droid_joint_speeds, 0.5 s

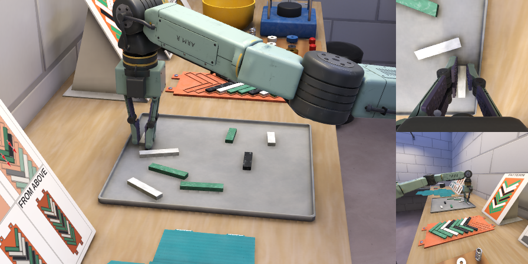R joints -45 104 86 72 78 98 61, 826 75 26, 0 0 -100, 100 0 0, 15. Torso joints 543. Base. Camera 564 1111 586, 13 -88 -46, -99 -15 1

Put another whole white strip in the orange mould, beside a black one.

[0.01, 0.03, -0.02, -0.03, -0.02, 0.03, 0.02, 1.00, 0.000, 0.000, 0.000, 0.000]
